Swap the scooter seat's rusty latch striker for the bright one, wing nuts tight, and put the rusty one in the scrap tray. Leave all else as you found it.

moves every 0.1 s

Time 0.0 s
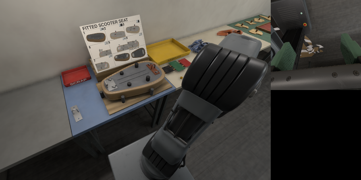C549 R597605352500600500590499544094e541536291

hold
B505500506
B516500519
B530501538
R498500503 B543502554
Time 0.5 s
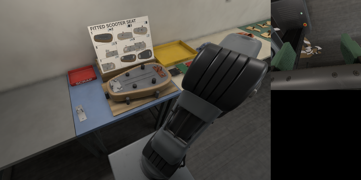C549 R596605352500600500590500544094e542536289

R498500502 B550503563
B551503562
B547503556
B538502544
B523501526
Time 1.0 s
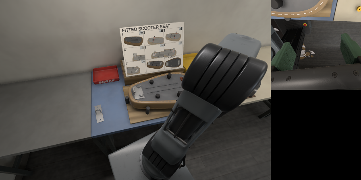C549 R596605352501600500590499544094e542536289

hold
R502500497
hold
hold
hold
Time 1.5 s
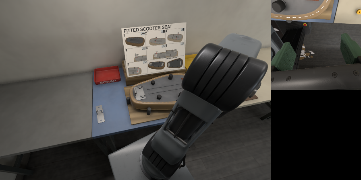C549 R597605352500600500590499544094e541536291

hold
R496505507500520500460 B500500500
R492511515500540500460
R490514519500549500460
R490513518500550500500
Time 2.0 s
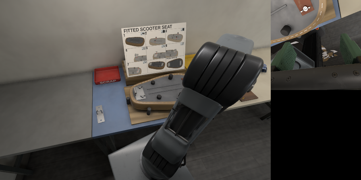C549 R593609358501600500599499489087e542537294

R490512518500550500460
R490512518500549500461
R490513518500550500500
R490513517500550500500
R490512517501548500500
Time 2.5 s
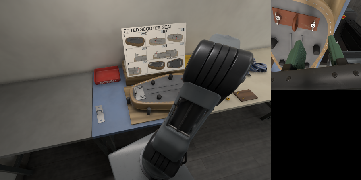C549 R588616367500600499552499415044e544539300

R492511516501543500500
R495507510500527500500
R498503504500510501500
hold
hold
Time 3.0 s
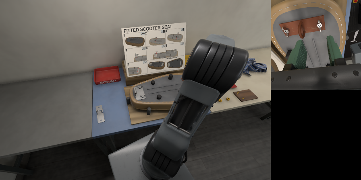C549 R586618371500600500521500402044e544540303

R504510496500500500480
R508520493500501499500
R507525493
R504524496500501500500
R502522498
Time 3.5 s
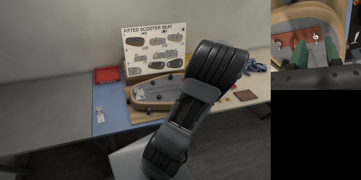C549 R589629368500600500520500402032e547541305

R501519500500500500463
R500512500
hold
hold
hold
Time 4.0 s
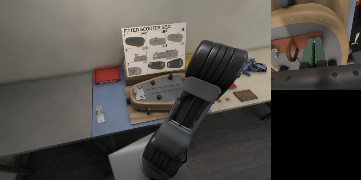C549 R589633368500600500520500402003e548542307

R500500500500477500500
R500500500500454500500
R500500500500445500500
R500500500500444500500
R499500500500444500500
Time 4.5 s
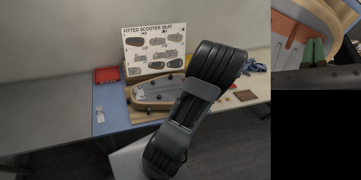C549 R589633368500600500586500450002e548542307

R499500500500445501500
R499500500500444501500
R499500500500444500500
R499500500500444500500
R499500500500444501500
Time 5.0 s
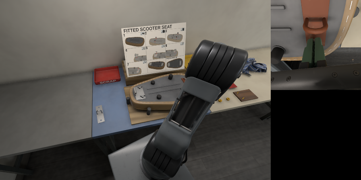C549 R589633368501600500588500548002e548542307

R499500500500444501500
R499500500500444501500
R498499500501444501500
R498499500501444501500
R498499500500444501500
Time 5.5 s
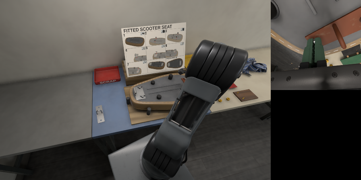C549 R589633368501600500504500600002e548542307

R498499499500444501500
R498499499500444501500
R498499499500448501536
R498499499500467501500
hold
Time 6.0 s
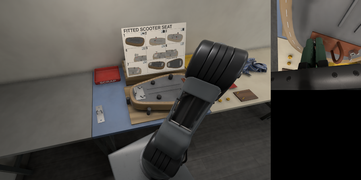C549 R589633368500600500430500572010e548542307

hold
hold
hold
hold
hold
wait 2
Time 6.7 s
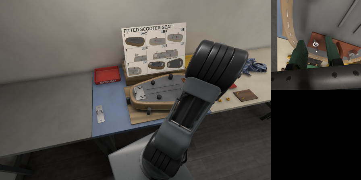C549 R589633368500600500430500572038e548542307

R500500500500523500500
R500500500499546500500
R500500500499556500500
R500501500500556500500
R500501500500557500500
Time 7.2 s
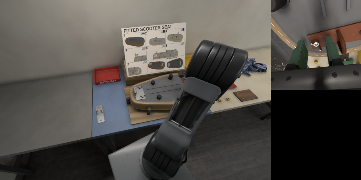C549 R589633368500600500487500599038e548542307

R500500500500557500500
R500500500499556500500
R500500500499557500500
R500500500500557499500
R500500500500556499500
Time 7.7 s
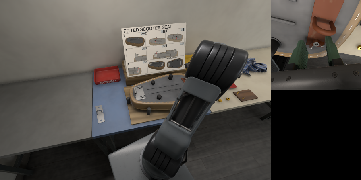C549 R589633368500600500585500552038e548542307

R500500500500556500500
R500500500500557500500
R500500500500557500500
R499500500500556500500
R500500500500556500500
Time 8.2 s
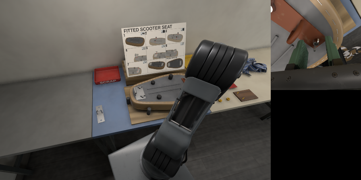C549 R589633368500600500588500452038e548542307

R500500500500557500500
R500500500500557500500
R500500500500556500500
R500500500500557500500
R500500500500556500500
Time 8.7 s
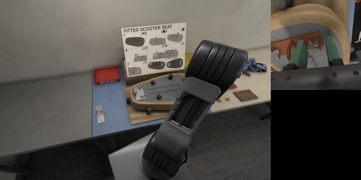C549 R589633368500600500513500401038e548542307

R500500500500557500500
R500500500500557500500
R500500500500557500500
R500500500500557500462
R500500500500556500500
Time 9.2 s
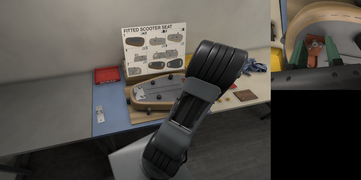C549 R589633368500600500421500439038e548542307

R500500500500557500500
R500500500500557500500
R500500500500553500500
R499500500499533500500
R499500500499508500500
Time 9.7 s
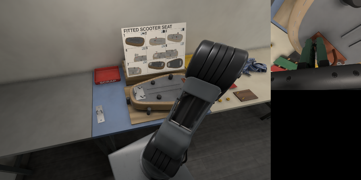C549 R589633368500600500406500535004e548542307

R499500500500479500500
R499500500500456500500
R499500500501444500500
R499500500501442500500
R499500500500443501500
